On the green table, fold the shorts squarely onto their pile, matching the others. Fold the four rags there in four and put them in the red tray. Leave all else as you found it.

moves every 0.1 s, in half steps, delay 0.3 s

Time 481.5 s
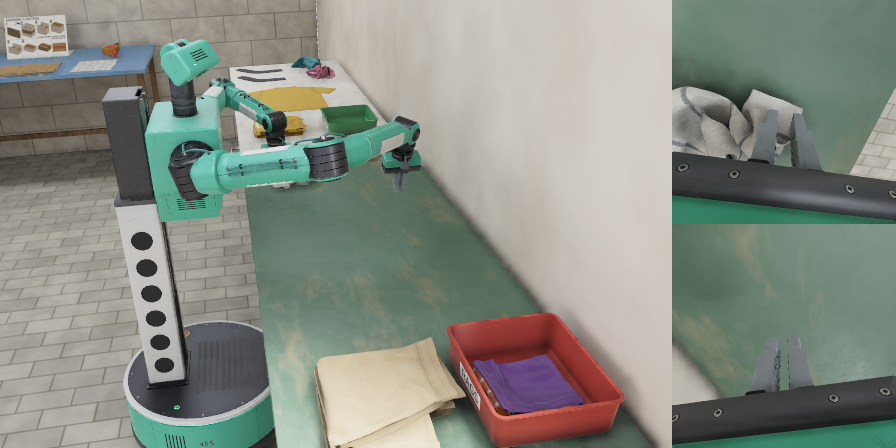C527 R543708712495597526401500483009e489649624 L440737808499600500402499481010e380672879

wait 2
L498498500500500500503
L498498500500500500503
L498498498500500500495
hold
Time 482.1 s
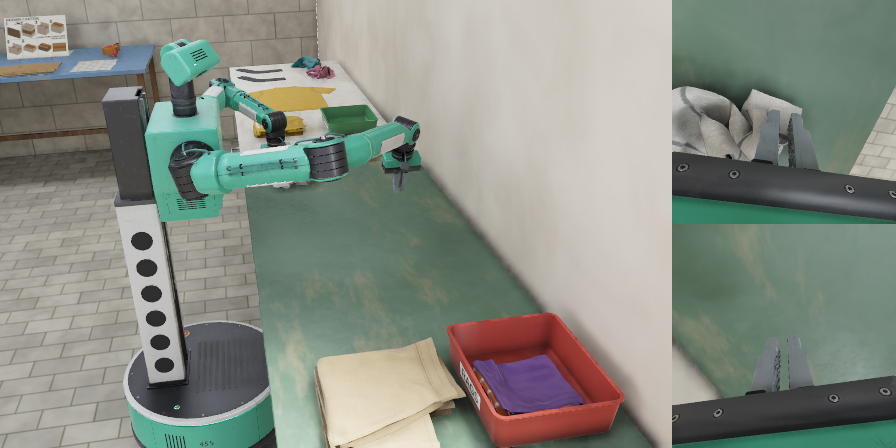C527 R543708712495597526401500483009e489649624 L439737808499600500402499481013e380672879

hold
hold
L498498500500500498495
hold
L498498498
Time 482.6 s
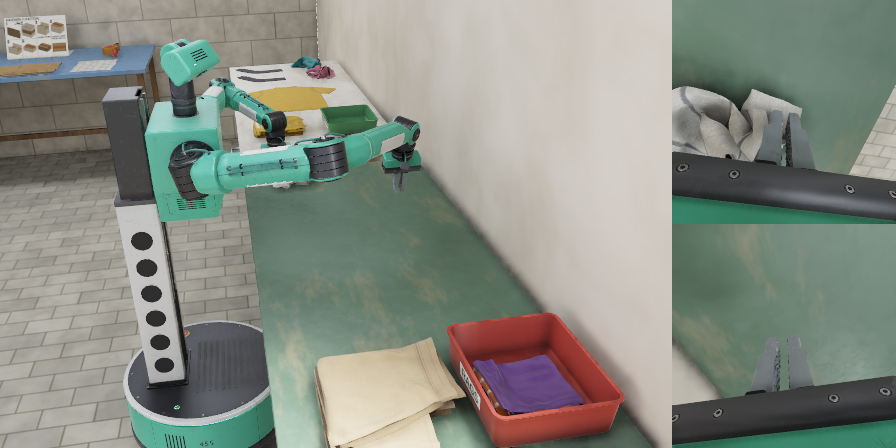C527 R543708712495597526401500483009e489649624 L439737808499600500402499481006e380672879

hold
hold
hold
hold
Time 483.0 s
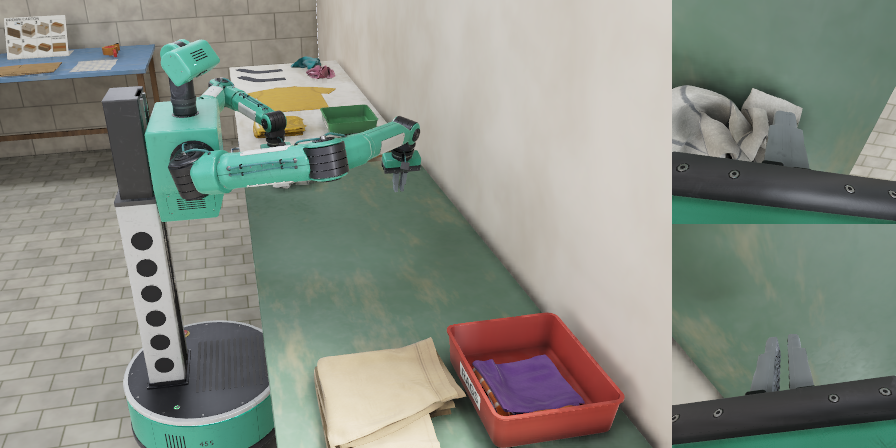C527 R542708712495597526401500483009e489649624 L439737808500600500402500481000e380672879

hold
L500498498498500500510
L500498498496500500513
L498500496494502499500
L496500496492502499513
L496500496490504497500
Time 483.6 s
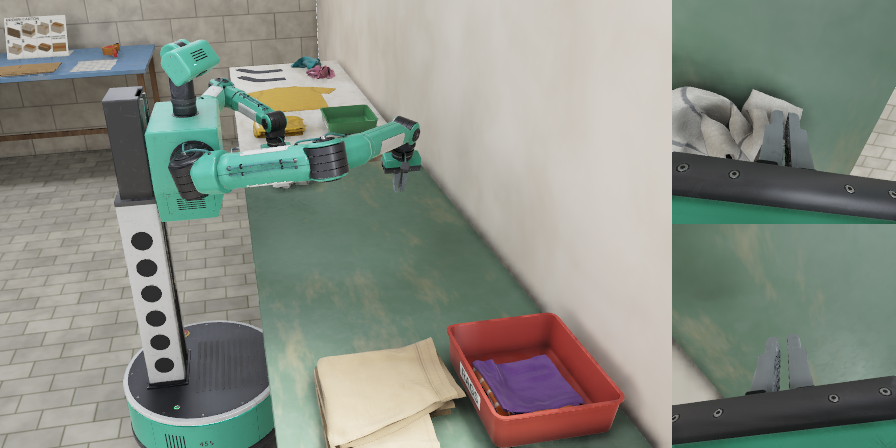C527 R543708712495597526401500483009e489649624 L439737808500600498402500481013e379672879

L496502496488504497504
L495508495488502499500
L493514495490500499500
L494518497492500497500
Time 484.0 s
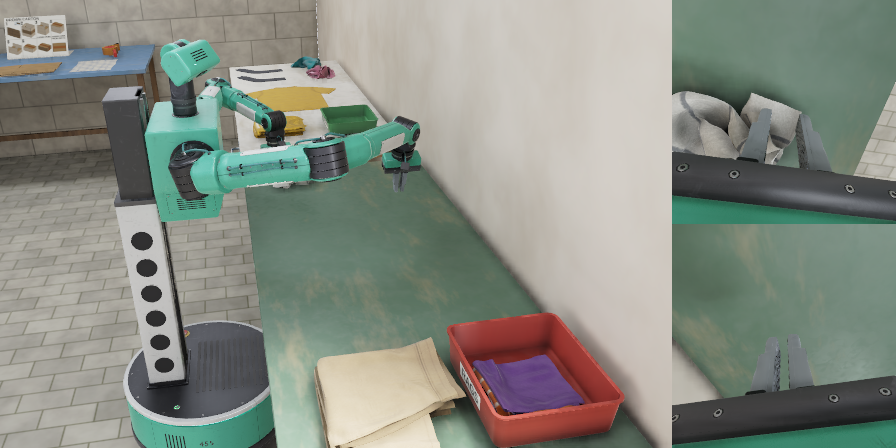C527 R542708712495597526401500483009e489649624 L439737807501600491401500483030e375672879

L496518498494500497500
L498518498
L498518500500500500503
L498518502500500500503
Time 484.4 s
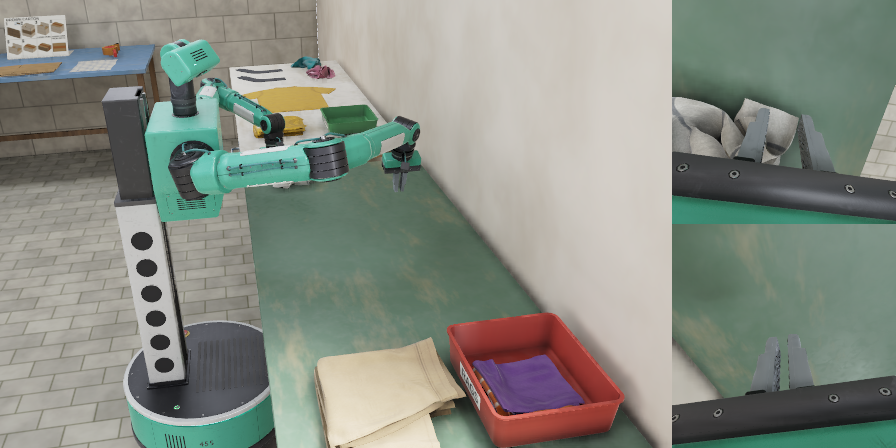C527 R542708712495597526401500483009e489649624 L438741807502599485401500483030e371672879

L498516504500500500503
L498514504500500500497
L498512502
L498510500
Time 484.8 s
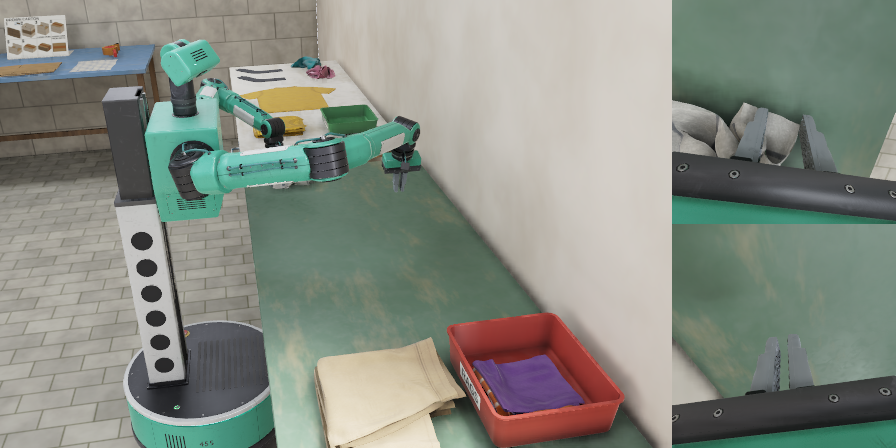C527 R543708712495597526401500483009e489649624 L438745807502599485401500483033e371672879

L498506498
hold
hold
L498506500500500502503
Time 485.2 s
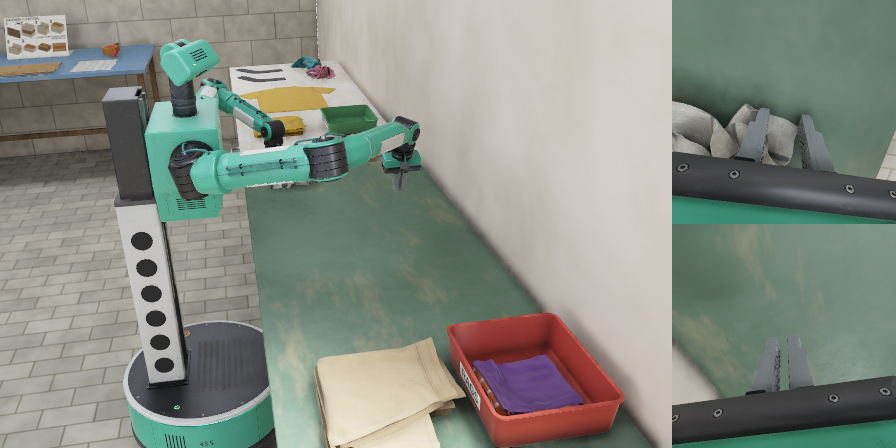C527 R542708712495597526401500483009e489649624 L438747808503599485401500483030e371672879

L498506500500500502497
hold
hold
L496506498
L496506498500500502495
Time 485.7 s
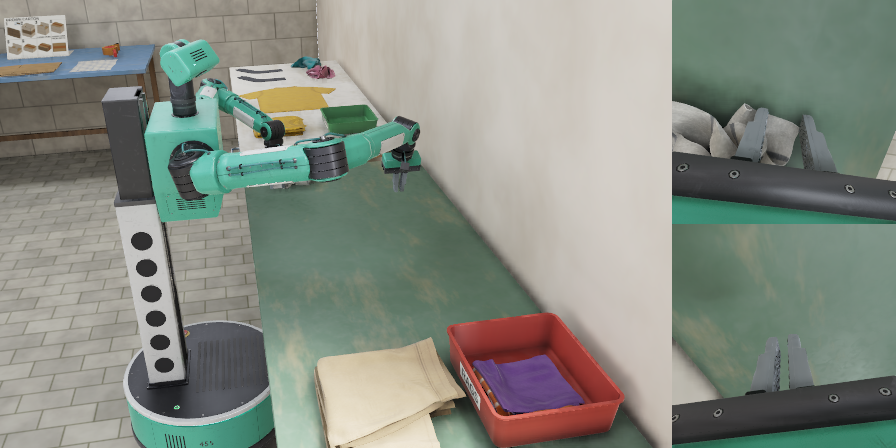C527 R542708712495597526401500483009e489649624 L438747808503599485401500483027e371672879

hold
hold
hold
L496506498500500502495
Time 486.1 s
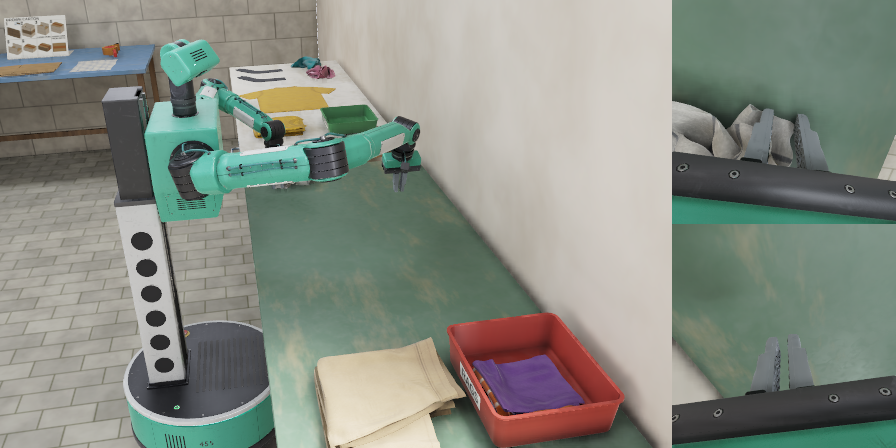C527 R542708712495597526401500483009e489649624 L438747808503599485401500483022e371672879

hold
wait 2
L496504500500500502495
hold
hold
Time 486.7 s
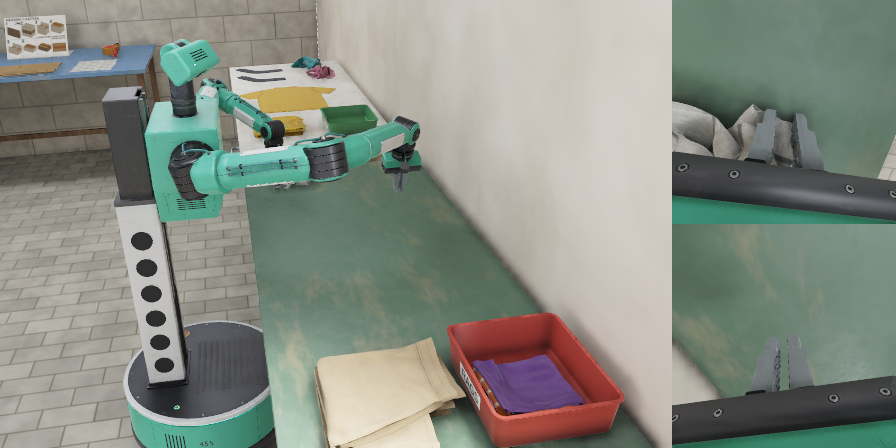C527 R542708712495597526401500483009e489649624 L438747808503599485401501483018e371672879

hold
L496504498500500502496
hold
L496504500
hold
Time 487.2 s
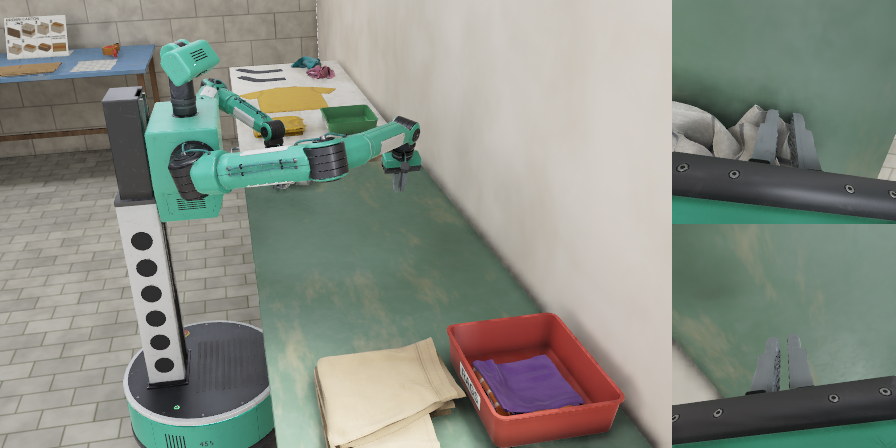C527 R542708712495597526401500483009e489649624 L438747808503599485401500484008e371672879

L496504498500500502497
hold
L498504498498498500505
hold
L496504500500500500495
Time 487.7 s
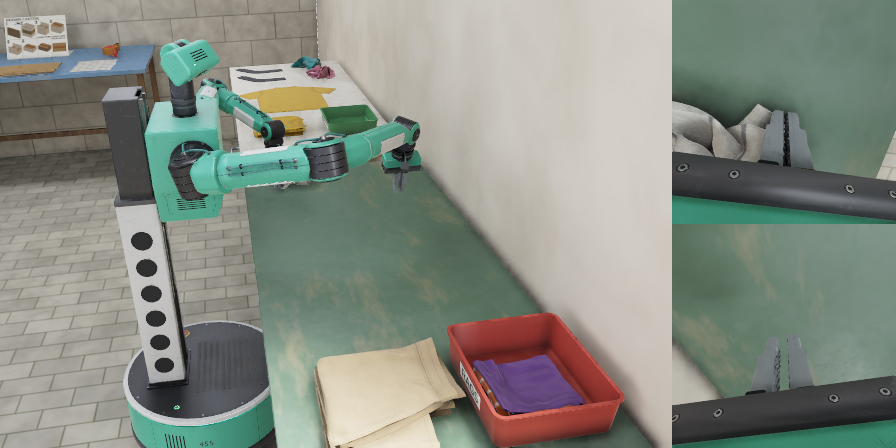C527 R542708712495597526401500483009e489649624 L438747808502599485401500484003e371672879

hold
hold
hold
hold
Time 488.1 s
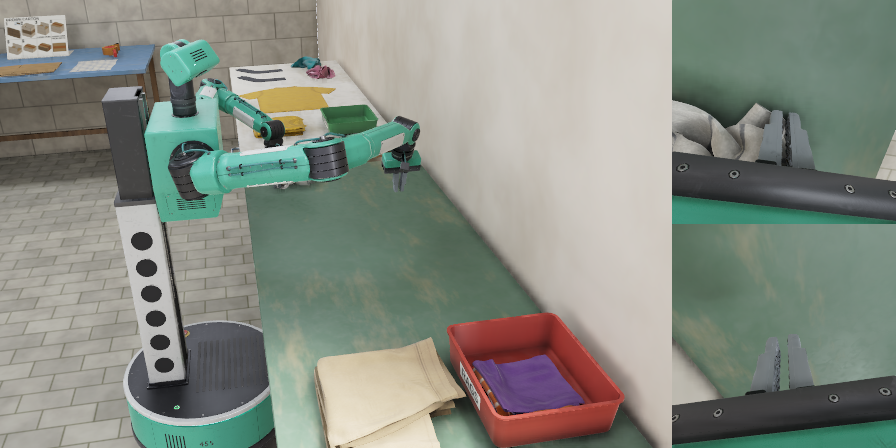C527 R542708712495597526401500483009e489649624 L438747808503599485401500483002e370672879

L498504498
hold
hold
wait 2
R496494498502500500505 L500490500500496502500
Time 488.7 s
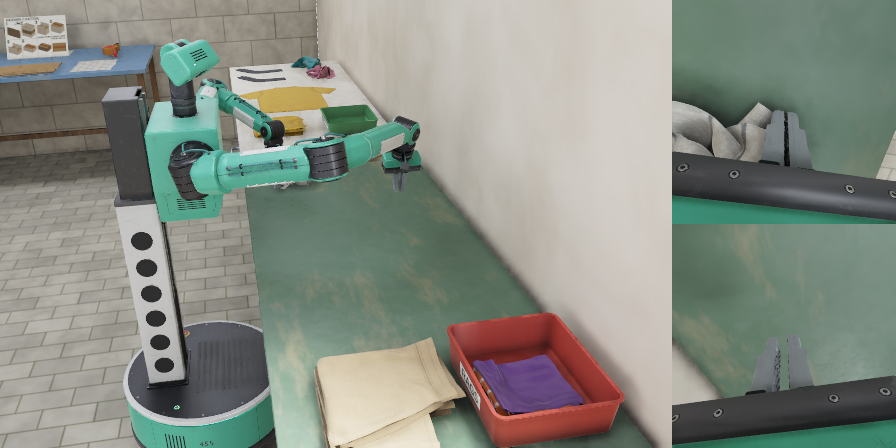C527 R542708712495597526401500483009e489649624 L438747808503599485401500483002e371672879

R494488497506502501500 L504474500500494502500
R493480495510502501500 L510450501500490500500
R491476493512502501504 L512430503500486498500
R489472493516504502500 L516416504500480498500
R487472494518504502500 L518410504500478500500
R489482495518504502500 L520416502500476500500
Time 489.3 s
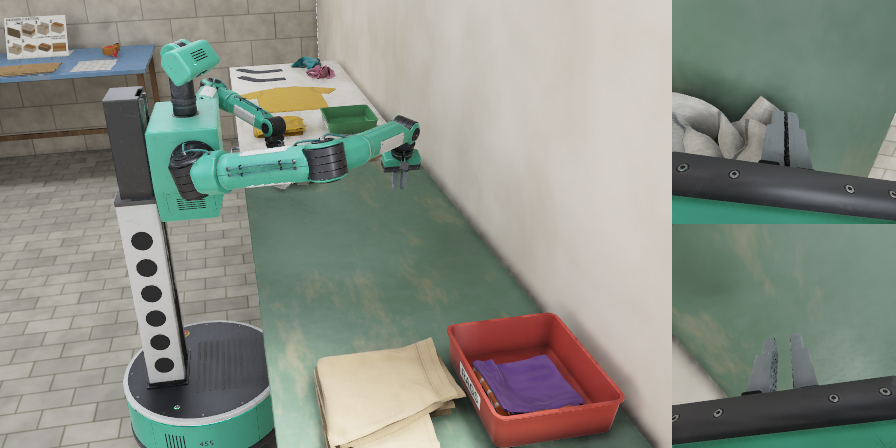C527 R542706712495595530401500484018e488649620 L440740808503599485402499478002e369671879

R493490495516502502504 L522422501498472500500
R492494497514502502500 L522428501498468498500
R492494499512502501500 L520432500498468496500
R492496497512502501500 L518438500498468496500
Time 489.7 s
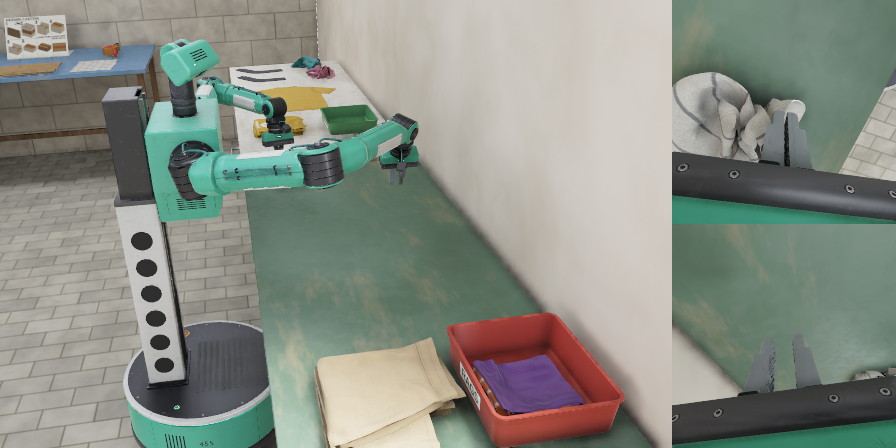C527 R540701711495591542401500487022e485651614 L444722809506599486407500462002e371669879

R492496497512500501500e497508492 L518440498496466496500e520486500
R494498497512500501500e496518485 L520442498496466498500
R494496499514502502503 L520444498496466496500
R494498497514502502500 L519448496498466498500
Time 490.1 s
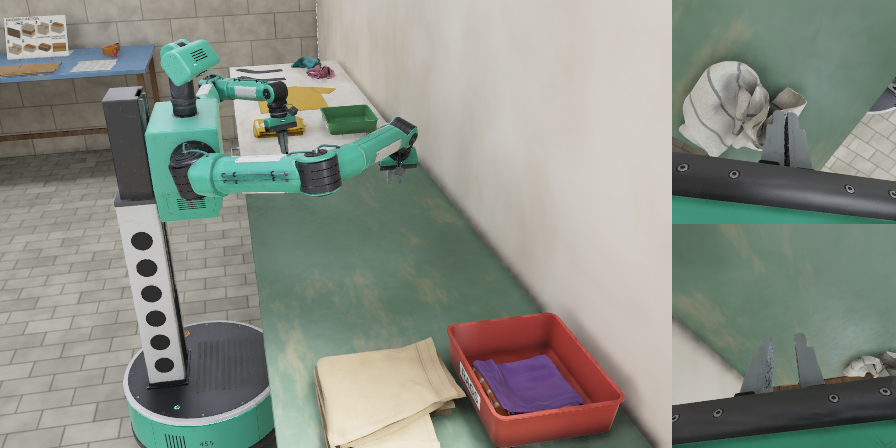C527 R538700711494586550401500488022e484653610 L449707810512598486421501439002e373668879

R494498497512500501503 L521450494498468496500
R496498500512500501500 L521450496498468496500
R494498499512502501500 L521450496496466496500
R494498499512502501500 L521452496496466496500
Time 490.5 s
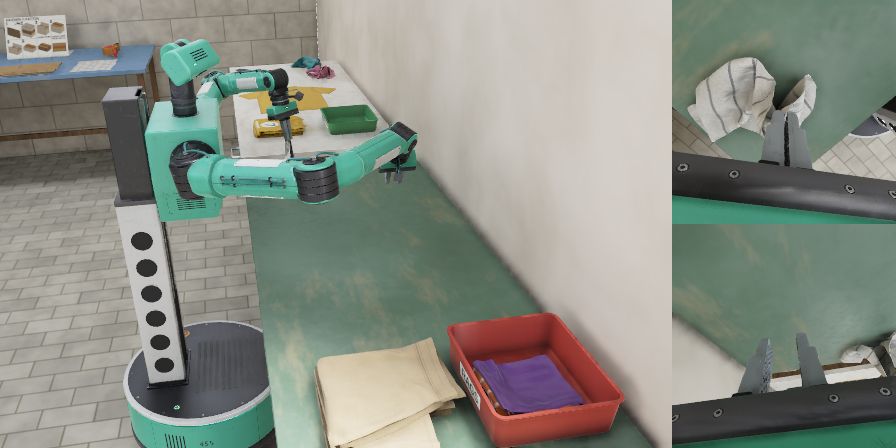C527 R538700711494582557401500489026e482657606 L453697810517598488436501423002e379665879

R494496497512502501503 L523452495498468496500
R494498499512500501500 L525454495498468498500
R492498499512500501500 L525452495496466496500
R492500499512502501500 L525454495499466494500
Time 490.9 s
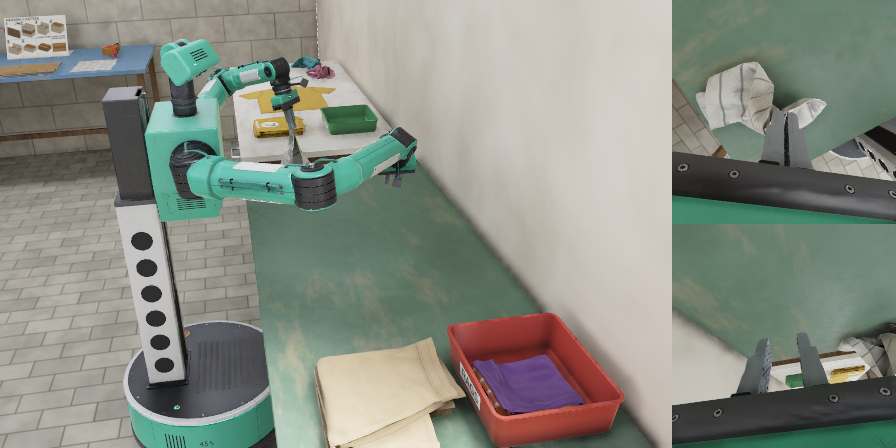C527 R537700711493577564401500490029e481660603 L457687809523597490456501410002e385662879

R492498499512502501500 L527452495501468492500
R492498499512502499500 L529452491501470488500
R492498499512502499503 L531454492502470486500e538468486
R490498499512502501500 L531454490504470484500
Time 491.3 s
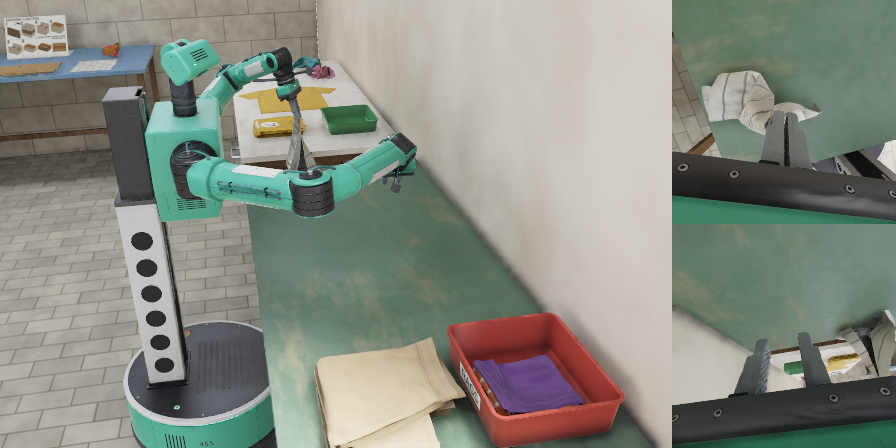C527 R536700711493571570400500491029e480663600 L463677808527596495479501402002e393657877

R490498501514502502500 L532454488504470484500
R492498501514502502500 L536454486504470484500
R490500499512502501500 L538456486504470484500
R490500501512504499500 L538456486504470486500
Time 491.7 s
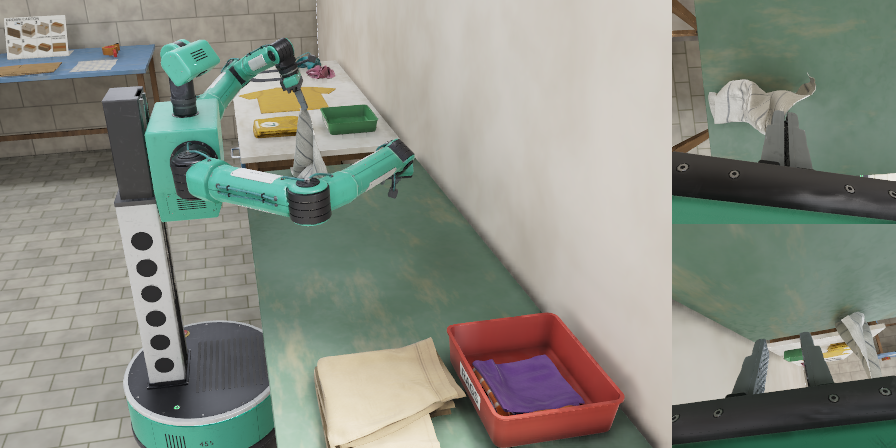C527 R534700711494564576400500492032e478667597 L470668806537593504501504400002e401651875

R490498501512504499500 L538456484504470486500
R488498501512502501500 L540456483504470484500e546454469
R490500501512502501500 L540458483504470484500e532440465
R490500503512502499500 L540460483504470484500e522430462
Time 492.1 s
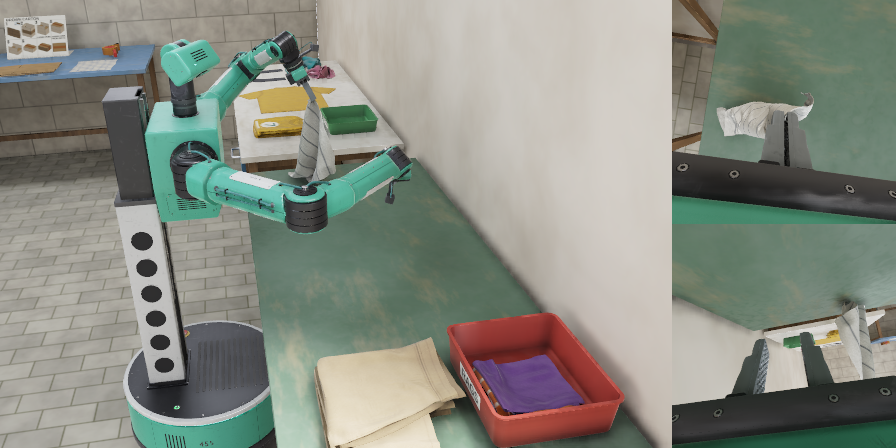C527 R533700711496557582400500494032e475670594 L478659804544589515523505403002e412644869

R488498503514502500503 L540460483504470484500e519426458
R488498503514502502500 L540460483504470484500e519428456
R490502503512502501500 L540462483504470484500e522432452
R489500505514502500500 L542464483508472485500e522432446
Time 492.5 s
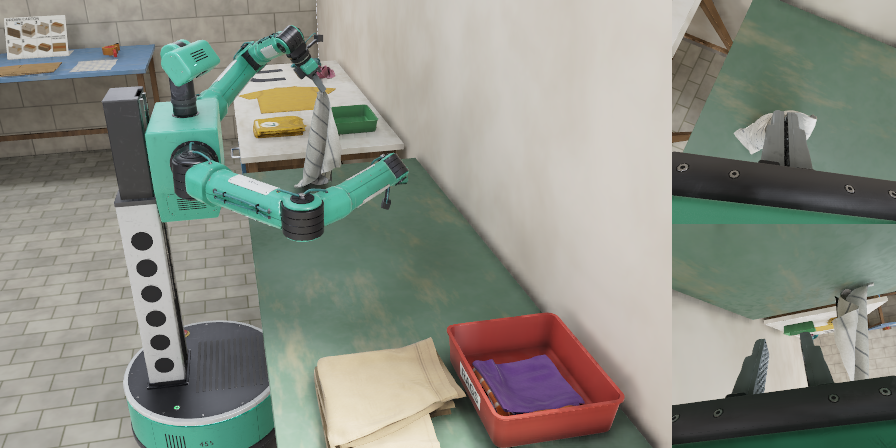C527 R531700712497548587400500496035e473674592 L489649799549582529547504412002e417629862

R487500505516504500500 L542464485512474485500e521432440
R487502505516504500500 L540464483514474485500e522432432
R490500503516502500503 L540466483518476486500e523434426
R487502505518502500500 L542468481520476486500e520432416
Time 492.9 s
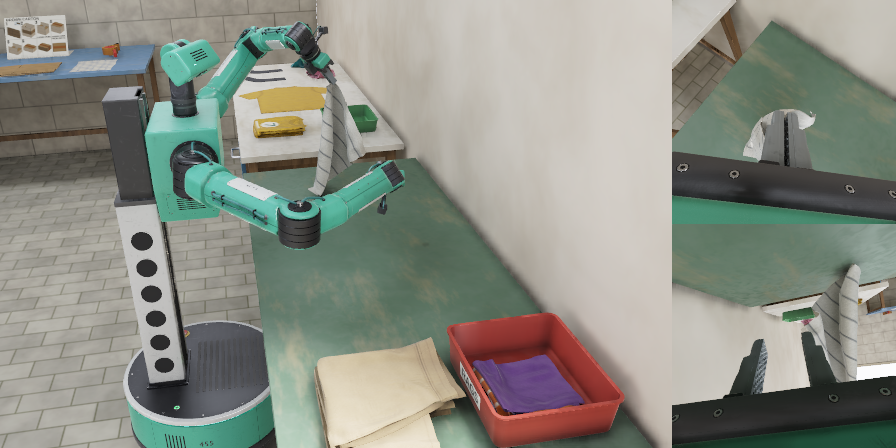C527 R529700712498541591400500498035e471679590 L497643796549577541562502422002e421615850

R487504507518504500500 L544468481518476484500e522438412
R487504507518504500500 L544466481518476484500e521442406
R489504507518504500500 L544468483518476486500e527454406
R487504509518502498500 L544470481518476486500e537472410
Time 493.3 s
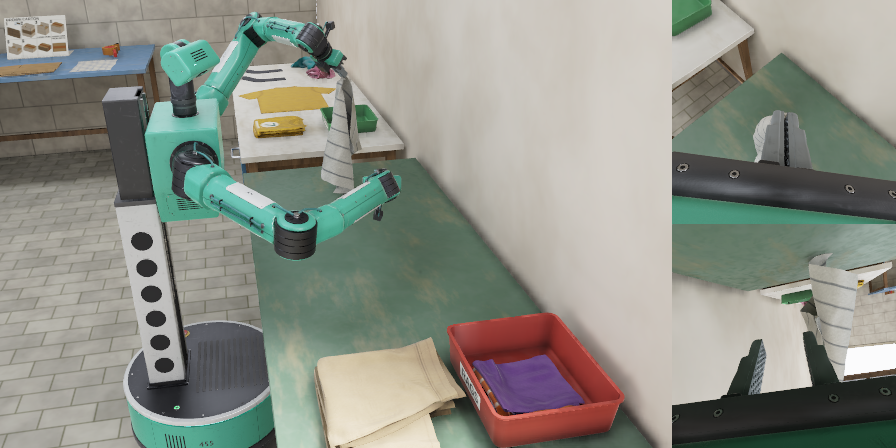C527 R527701713500529596400500500038e468685588 L506637793547565559576504435002e425601834

R489504509516502498500 L544472481518476486500
R489506509514504500500 L540478483518478488500
R491504509512504501500 L534480486516482488500
R491502507510502501500 L525484491511488491500
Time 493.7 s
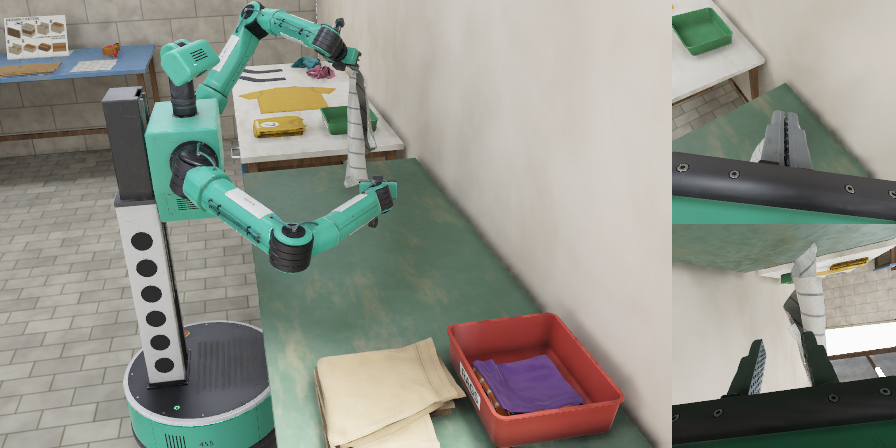C527 R525702714502516599400500502038e466693587 L516630788542552575586503450002e432594815

R493498505508500499500 L515488496507492495500
L506494499502496496500
R496498502
hold
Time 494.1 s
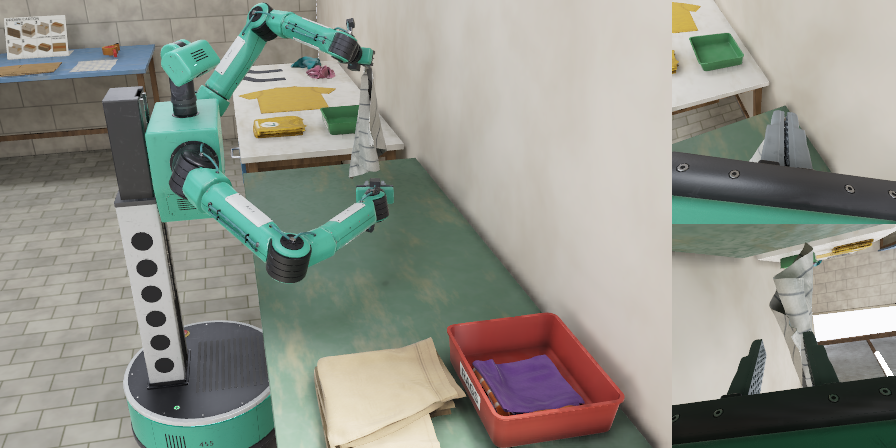C527 R524703715504508600400500504038e464699588 L524627785535542584592501461002e438594805

hold
hold
hold
L498498504
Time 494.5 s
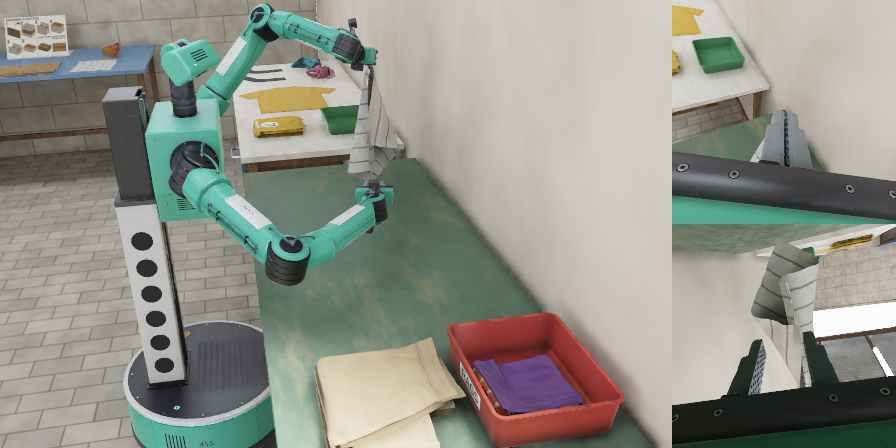C527 R524703715504507600400500504038e464699588 L524626785535541584592500462002e438594804

L495500505
L495500505500498500500
hold
hold
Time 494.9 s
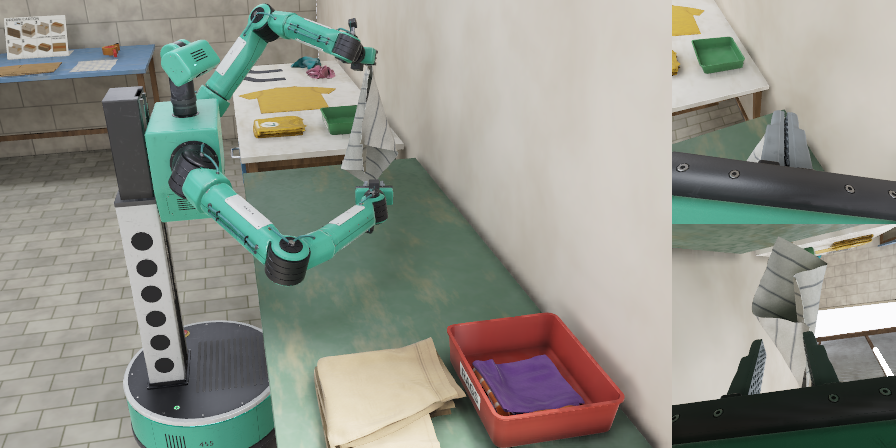C527 R524703715504507600400500504038e464699588 L524626785535541584592500462002e438594804

hold
hold
hold
hold
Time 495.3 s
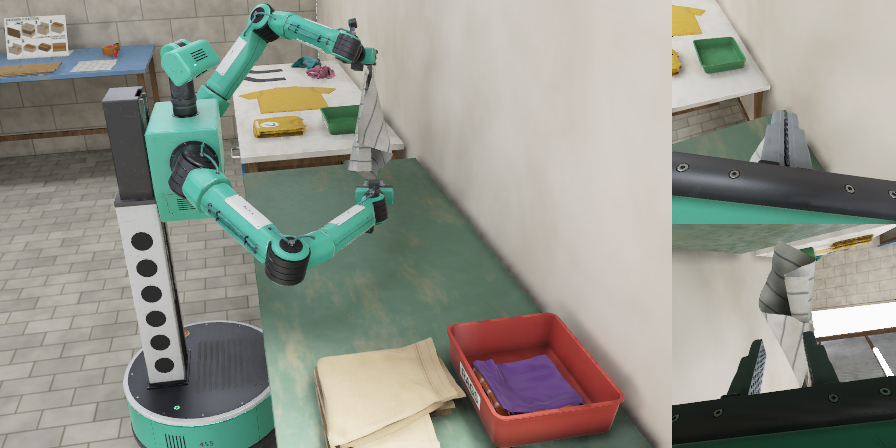C527 R524703715504507600400500504038e464699588 L524627785534541585593500462002e438594804

hold
hold
hold
hold
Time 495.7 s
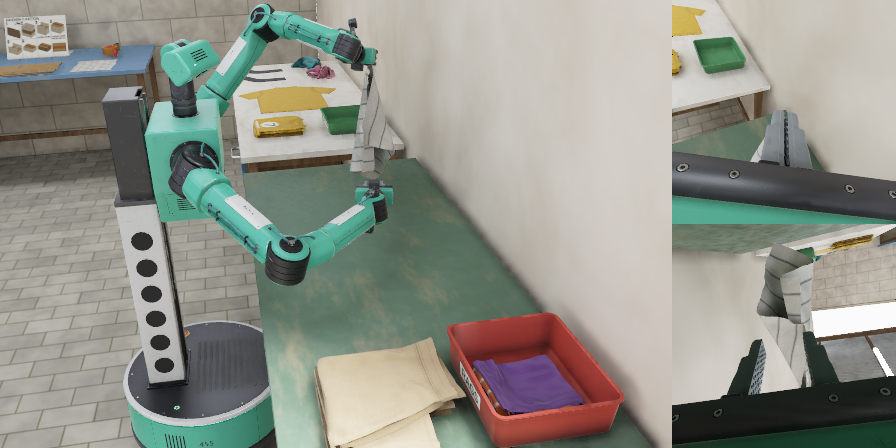C527 R524703715504507600400500504038e464699588 L524627785534541585593500462002e438594804

hold
hold
hold
hold
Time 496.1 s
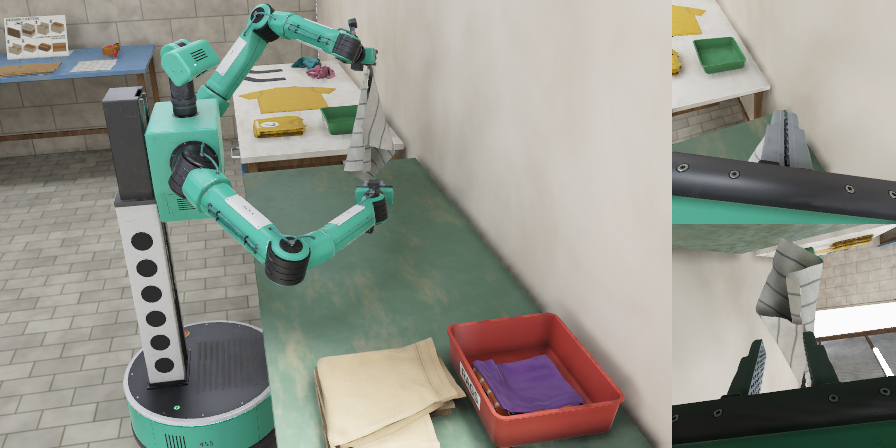C527 R524703715504507600400500504038e464699588 L524627785534541585593500462002e438594804

hold
hold
hold
hold
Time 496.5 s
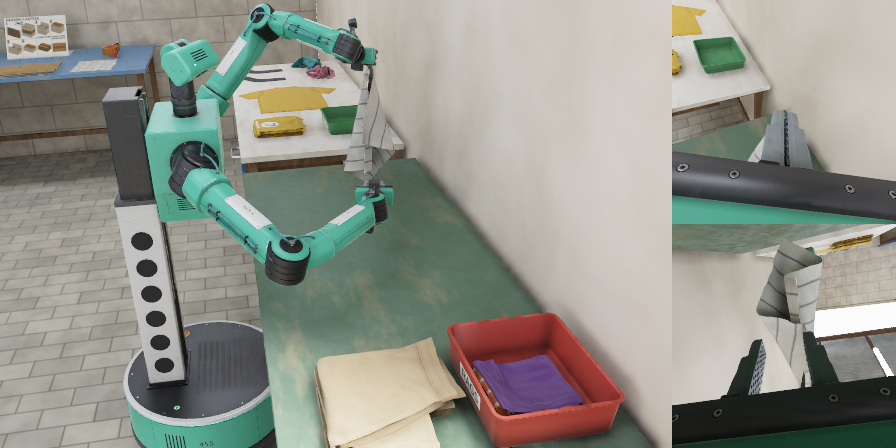C527 R524703715504507600400500504038e464699588 L524627785534541585593500462002e438594804

hold
hold
hold
hold
